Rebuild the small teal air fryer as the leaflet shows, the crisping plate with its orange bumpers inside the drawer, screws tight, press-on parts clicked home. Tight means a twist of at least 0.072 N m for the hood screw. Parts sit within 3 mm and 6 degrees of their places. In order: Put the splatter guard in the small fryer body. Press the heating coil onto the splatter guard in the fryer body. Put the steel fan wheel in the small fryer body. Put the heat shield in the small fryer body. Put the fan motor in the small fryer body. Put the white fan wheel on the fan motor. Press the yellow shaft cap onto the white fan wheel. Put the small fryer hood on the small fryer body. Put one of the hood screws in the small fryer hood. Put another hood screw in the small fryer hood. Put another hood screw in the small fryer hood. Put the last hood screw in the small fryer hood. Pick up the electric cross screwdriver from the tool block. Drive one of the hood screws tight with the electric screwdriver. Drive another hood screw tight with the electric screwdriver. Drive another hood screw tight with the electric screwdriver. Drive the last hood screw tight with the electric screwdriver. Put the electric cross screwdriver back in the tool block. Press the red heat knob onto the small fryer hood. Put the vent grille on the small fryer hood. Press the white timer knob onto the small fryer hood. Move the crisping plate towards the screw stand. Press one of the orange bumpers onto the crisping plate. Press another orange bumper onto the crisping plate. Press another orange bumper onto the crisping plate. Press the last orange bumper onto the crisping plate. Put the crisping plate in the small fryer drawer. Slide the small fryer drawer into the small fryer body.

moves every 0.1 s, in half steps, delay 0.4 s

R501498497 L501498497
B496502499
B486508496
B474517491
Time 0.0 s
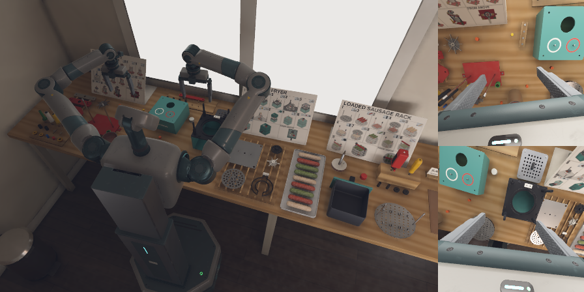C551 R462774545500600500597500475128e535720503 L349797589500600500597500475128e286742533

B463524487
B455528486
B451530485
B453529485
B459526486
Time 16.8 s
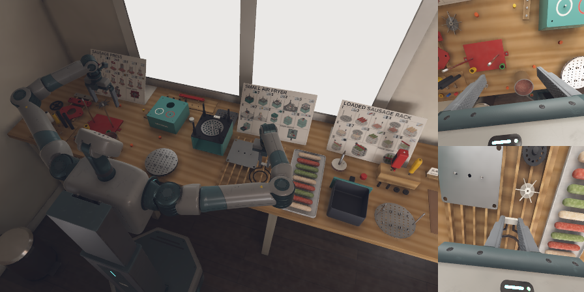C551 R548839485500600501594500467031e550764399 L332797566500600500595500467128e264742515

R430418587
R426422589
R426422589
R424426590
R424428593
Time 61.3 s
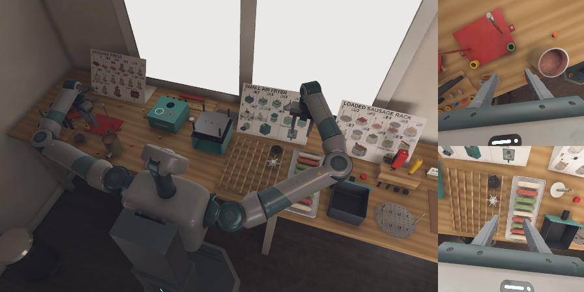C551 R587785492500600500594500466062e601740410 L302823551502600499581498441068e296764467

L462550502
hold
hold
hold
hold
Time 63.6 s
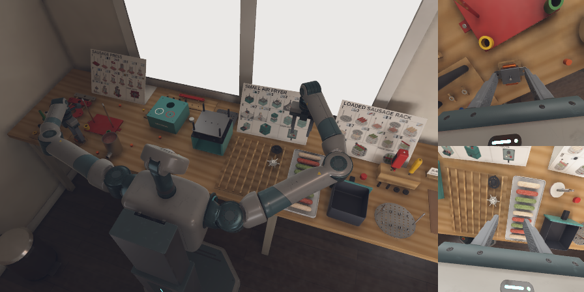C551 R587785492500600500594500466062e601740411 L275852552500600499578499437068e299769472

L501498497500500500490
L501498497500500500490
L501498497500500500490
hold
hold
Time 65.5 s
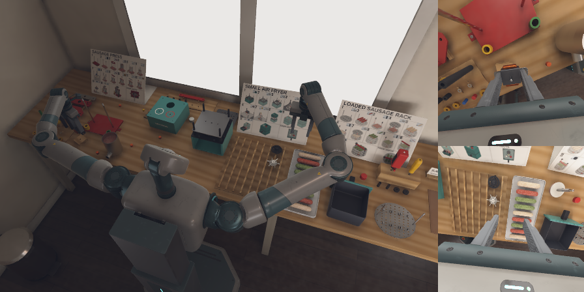C551 R587785492500600500594500466062e601740410 L285832552500600500579500439045e296765467

L670446492499492498500e526476541
L673448493499492498500
L674450492499492498500
L674452492499492498500
L677456493499492498500
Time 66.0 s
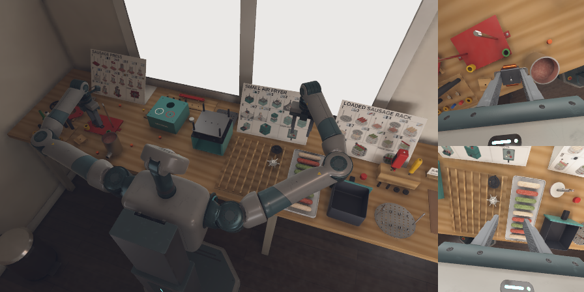C551 R587785492500600500594500466062e601741411 L317819551499600500583501444045e296763467

L677458493499492498500
L677460493499492498500e570462578
L676462491499492498500e581458582
L676464491499492498500e591458583
L676466491501492497500e600462583
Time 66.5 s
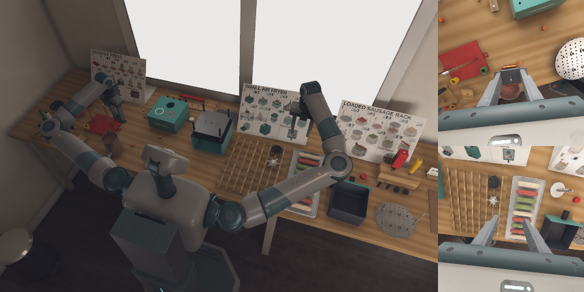C551 R587785492500600500594500466062e601741411 L353810550500600500586501449045e304758479

L676468491501492497500e608464581
L674470492501492497500e615466577
L674472492499492498500e624462573
L674474492499492498500
L674476492500492500500
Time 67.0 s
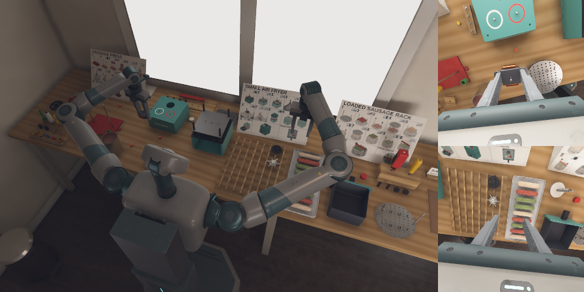C551 R587785492500600500594500466062e601741411 L389803549500600500589500454045e320750495

L674480492502492499500
L673484493502492499500
L673490493502492499500e656482540
L673496493502492499500e661484531
L670508492502492499500e661494522
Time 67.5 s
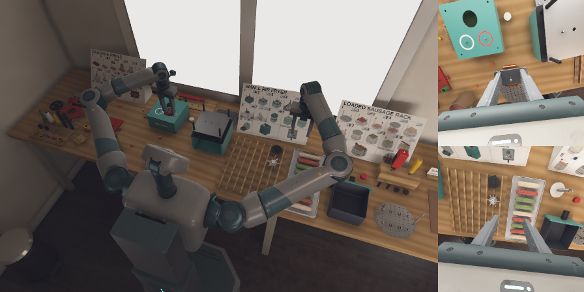C551 R587785492500600500594500466062e601741410 L425798548500600499591500460045e346742510

L664520493501492497500e657506515
L635538495501494497500e632520510
L599552495501496497500e599528507
L557560497
L524556499
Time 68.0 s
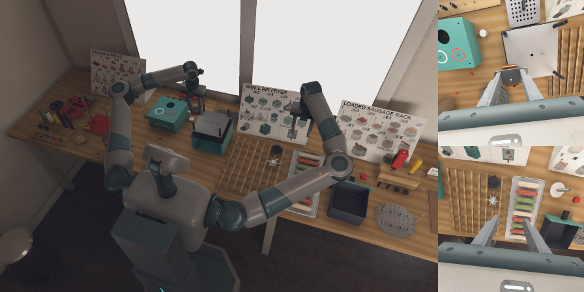C551 R587785492500600500594500466062e601741410 L462798547500600500594500465045e378739518

L504538500
hold
hold
hold
hold
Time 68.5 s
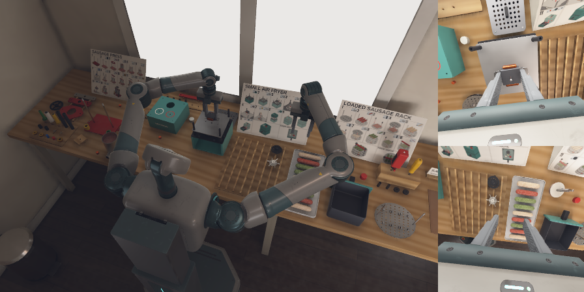C551 R587785492500600500594500466062e601741410 L479809546500600500595499467045e397743520

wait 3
L493498499
L492498497
L492498497
hold
hold
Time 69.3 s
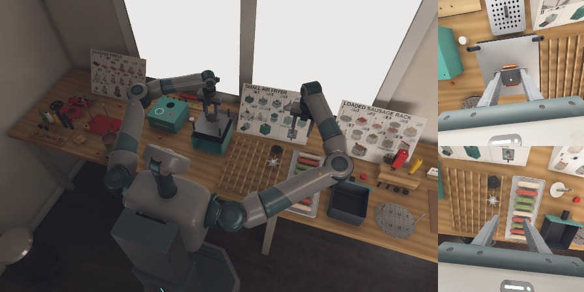C551 R587785491500600500594500466062e601741410 L479811546501600500594499467045e397745520

hold
L496504497
L498510496
L496516497
L497514499
L497510499
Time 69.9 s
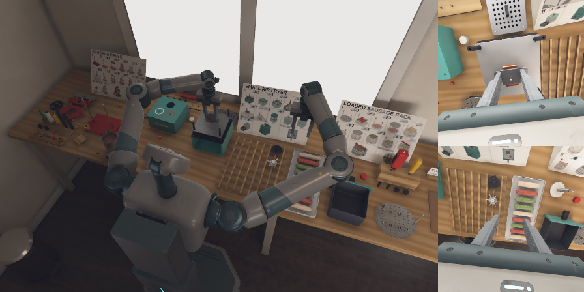C551 R587785492500600500594500466062e601741410 L478811546501600500595499467045e396745520

hold
hold
hold
hold
L496502497
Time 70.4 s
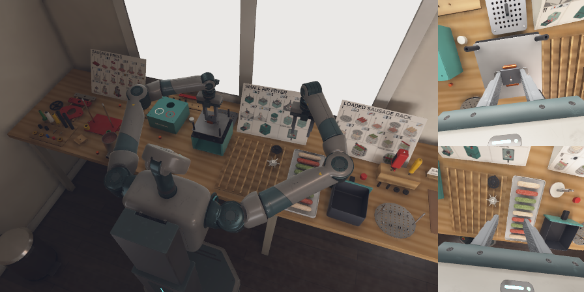C551 R587785492500600500594500466062e601741410 L478815546501600500595499467045e396747520

L496510497
L496514497
L497514499
L497508499
hold
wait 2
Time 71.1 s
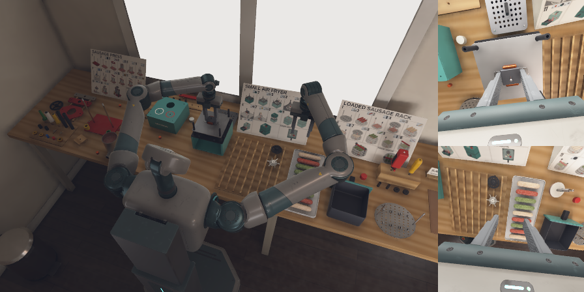C551 R587785491500600500594500466062e601741410 L478816546501600500594499467045e396748521

L498498496500500500500
L498500496500500500514
hold
L497498499
L497498499
L497488499
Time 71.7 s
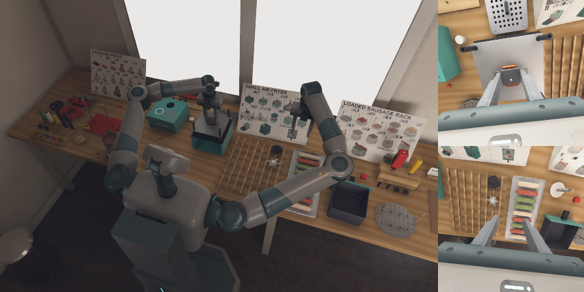C551 R587785491500600500594500466062e601741410 L478818546500600500594500467045e396749521

L497472499
L497448499
L497426499e507462492
L496418497e511454490
L498424496
L496444497
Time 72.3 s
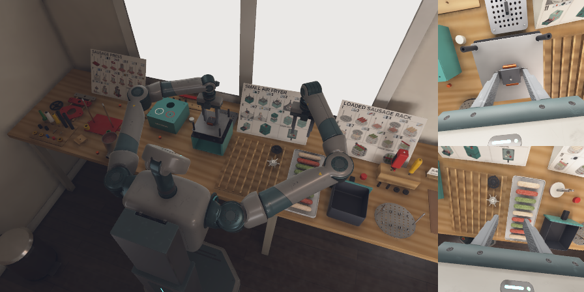C551 R587785492500600500594500466062e601741410 L478817546500600500595500467059e396748521

hold
hold
hold
hold
hold
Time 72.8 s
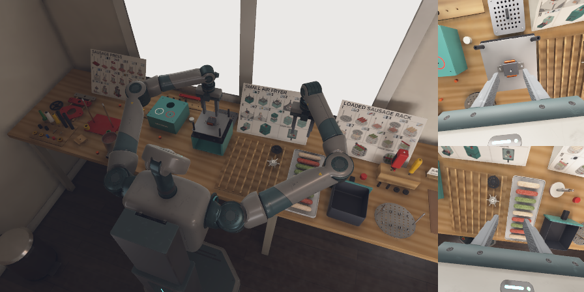C551 R587785491500600500594500466062e601741410 L478802546501600500595499467059e397740519

B501502495
B504508483
B508516465
B512524450
B515528440
B517529437
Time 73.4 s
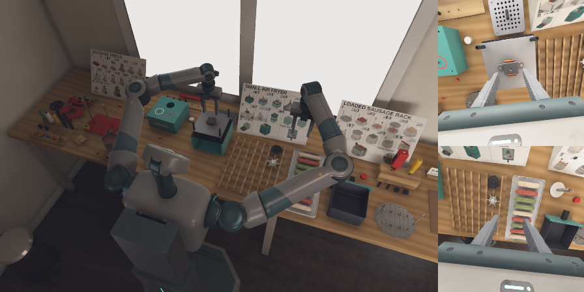C551 R588785491500600500594500466062e601741410 L479801546501600500594500467059e397739519

L499498498 B516528439
B513524448
B508517463
B504508481
hold
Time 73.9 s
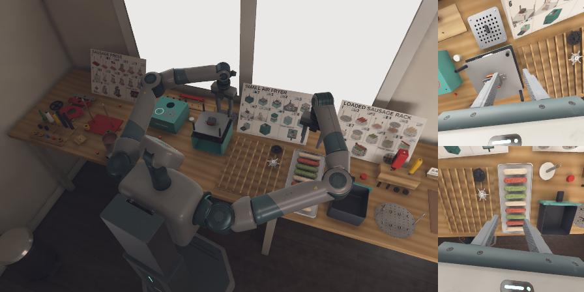C551 R597785473500600500586500449062e595741391 L500801547501600500587499450059e415740535

L497496497
hold
hold
hold
hold
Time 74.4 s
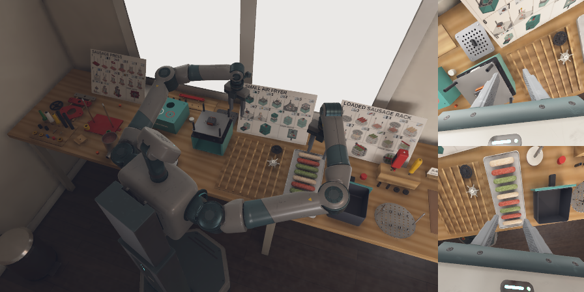C551 R601785460500600500580500440062e589741379 L513801545500600500580500440059e428739544

hold
hold
L513514484500498500500
L532530467500494500532
L555552448500490500500
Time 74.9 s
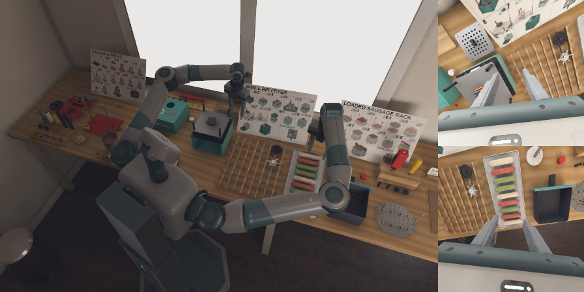C551 R601785460500600500580500440062e590741379 L514801545500600500580500440059e428739544

L569566433500486500500
L579574423500486500500e586538464
L582576421500486500500e590538457
L583576419501486499500
L582576421501484499500
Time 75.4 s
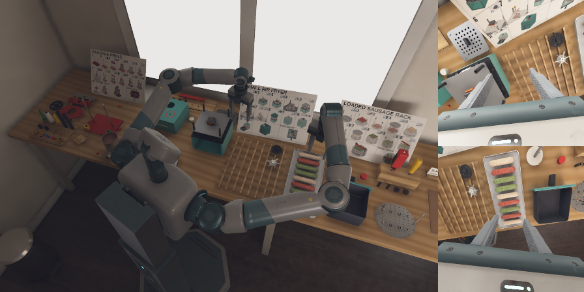C551 R601785460500600500580500440062e590741379 L520806540500600500582500443091e432742542

L582576421501484499500
L583576422500486497500
L585576421500486497500e595552428
L582576421500486497500
L582576421501486499500
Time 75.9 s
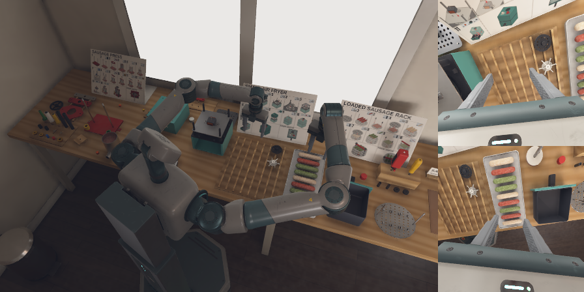C551 R601785460500600500580500440062e590741379 L536821525499600500588501452091e451750534

L578574425501486499500
L563562439501488499500
L545546455
L524528473500496497500
hold
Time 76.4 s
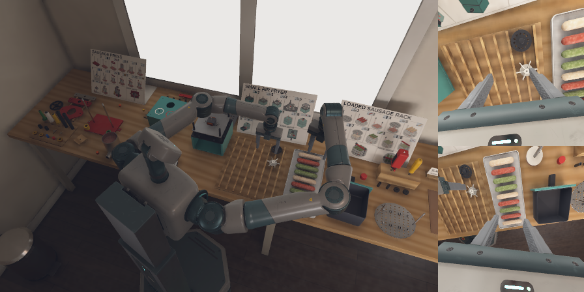C551 R601785460500600500580500440062e590741379 L555839507499600500593501462091e469760519

L500502497
hold
hold
hold
hold
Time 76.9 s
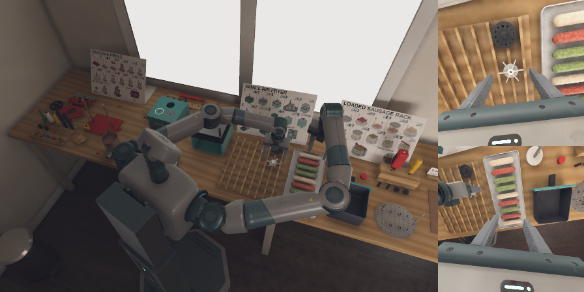C551 R601785460500600500580500440062e590741379 L563847500500600500594500467091e478768508

L496516499
L494534500
L494546500
L496544499500498500500e508526486
L496530499
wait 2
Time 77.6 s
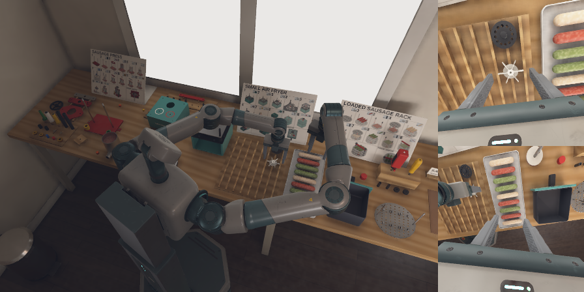C551 R601785460500600500580500440062e590741379 L563850500500600500594500467091e478770508

L497498500500500500460
L497498500500500500460
L497498500500500500460
L496498499500500500490
L496498499500500500490
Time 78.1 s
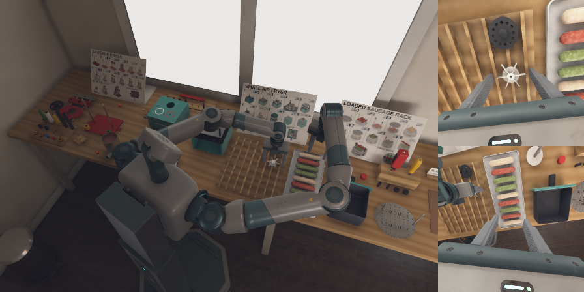C551 R601785460500600500580500440062e590741379 L563856500500600500595500467091e479772507

L496498499500500500490
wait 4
L497472500
L496442499
L489408506
L476390510
L456384521e465428544
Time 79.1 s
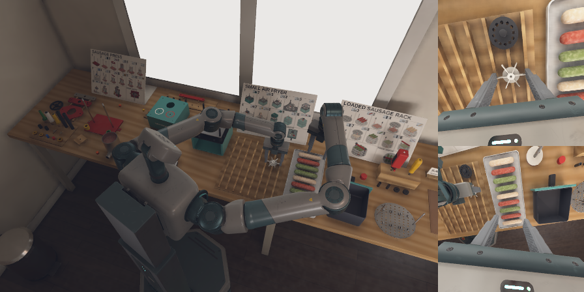C551 R601785460500600500580500440062e590741379 L563856500500600500595500468071e479772507

L434390533e445424561
L415400543
L404412548
L397422553
L393430557
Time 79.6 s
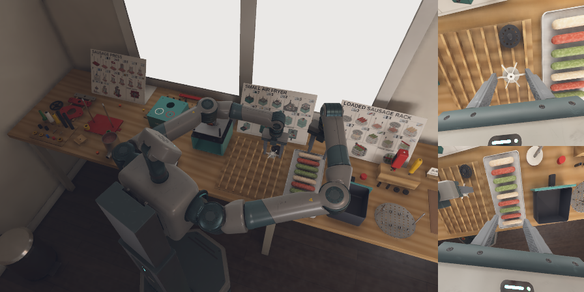C551 R601785460500600500580500440062e590741379 L560839501500600500595500467071e475762512

L388438558e404460568
L386444558
L384448560
L383452561
L381456563
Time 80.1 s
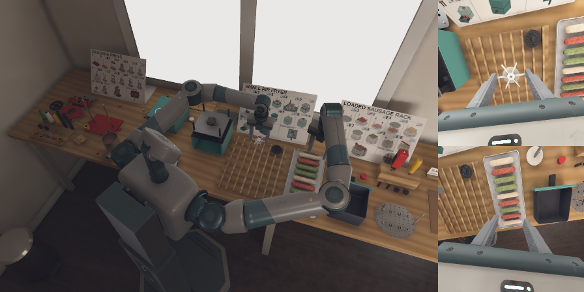C551 R601785460500600500580500440062e590741379 L540820513501600500595500467071e458749528

L381460563e390480543
L380464564e390482537
L380468564e388486533
L380474564e386494530
L379478563
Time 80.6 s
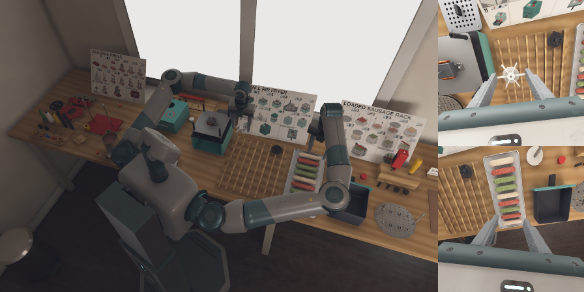C551 R601785460500600500580500440062e590741379 L516809525500600500595500467071e435742542

L381486563500498503500
L388496558
L414512544
L445524527
L473522513
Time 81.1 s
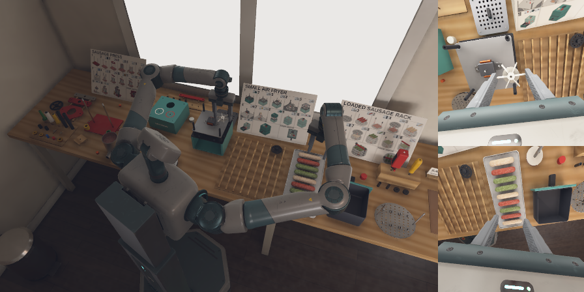C551 R601785460500600500580500440062e590741379 L492804539500600500595500467071e409739549

hold
hold
hold
hold
L497506497
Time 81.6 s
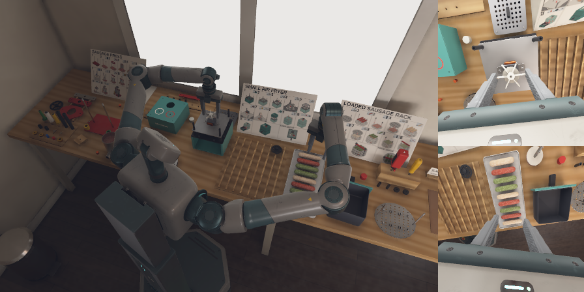C551 R601785461500600500580500440062e590741379 L478807546499600500595501468071e394742551

L497514494500500497500
L497520494
L497518497
hold
hold
hold
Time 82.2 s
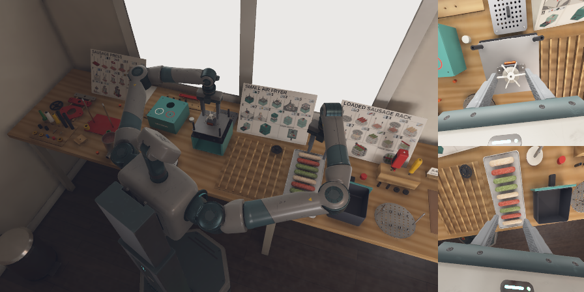C551 R601785460500600500580500440062e590741379 L478808546499600500595501468071e393743552

hold
hold
hold
L499500499
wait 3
L499506499
L499514499
L497520497e504508501
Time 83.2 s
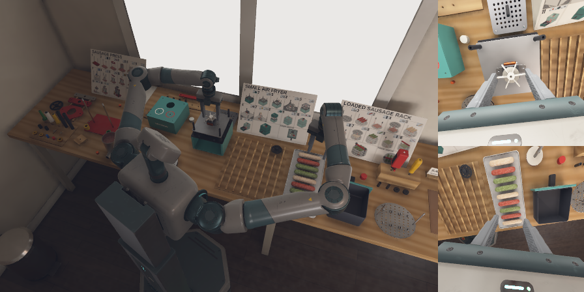C551 R601785460500600500580500440062e590741379 L478810546500600500595500468071e393745552

L497520497e504508501
Le506504500
hold
L499500499
hold
hold
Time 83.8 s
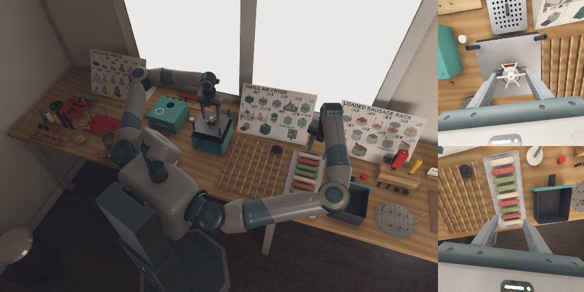C551 R601785461500600500580500440062e590741379 L478813546500600500595500468071e393746552

L499500499500500500513
hold
hold
hold
L497484500
L497460500
